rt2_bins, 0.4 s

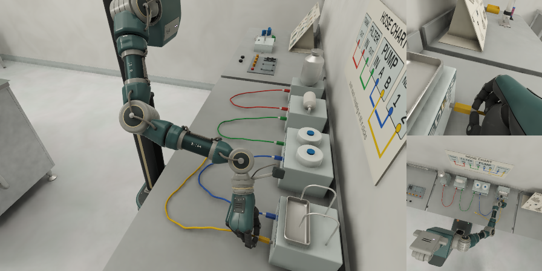R 567 -531 42, 42 -6 -91, -15 -99 0, 0, tips 17 38 106, 19 54 108, 7 45 63, -10 43 56, -22 42 51. Base. Camera 544 -885 687, -25 73 -64, 95 32 -2

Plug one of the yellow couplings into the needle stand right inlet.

0 136 129 127 150 128 128 255 128 128 128 128 128 128 128 128 128 128 128 128 128 128 128 128 128 128
